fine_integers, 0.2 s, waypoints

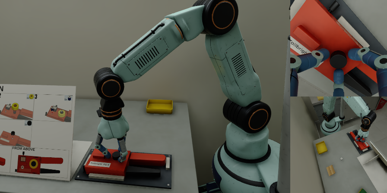R 408 183 57, 1 0 -100, -97 -25 -1, 35, tips 0 -25 147, 22 13 147, -22 13 147. Camera 237 656 508, 13 -89 -44, -99 -13 -3
40808,18301,5708,-24802,19258,-145,3482,0,-2529,14670,2196,1318,14687,-2186,1282,14651

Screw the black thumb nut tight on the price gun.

40793,18308,5754,-24825,19218,-132,3481,0,-2518,14677,2178,1315,14692,-2122,1245,14611
